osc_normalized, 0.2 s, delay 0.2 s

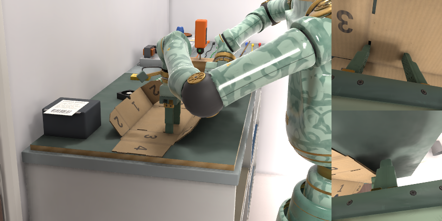R 352 -155 40, 8 68 -73, -99 11 -1, 0. L 465 65 30, 0 0 -100, -11 -99 0, 64. Base. Camera 297 1299 478, 14 -94 -31, -99 -15 1

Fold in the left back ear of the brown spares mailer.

[-0.023, 0.009, 0.005, 0.003, 0.012, 0.001, 1.00, 0.013, 0.003, 0.052, 0.006, -0.007, 0.009, -0.17, 0.000, 0.000, 0.000]
